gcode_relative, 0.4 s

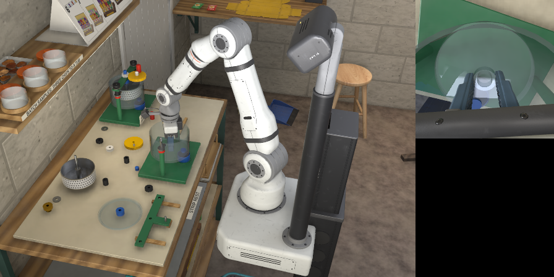R 434 -148 89, 1 0 -100, 42 -91 1, 29. Base. Camera -58 1166 1166, 20 -77 -60, -96 -26 1

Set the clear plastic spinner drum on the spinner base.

G91 G1 X0.0 Y0.2 Z-0.4 A0.2 B0.0 C0.0 S44.2
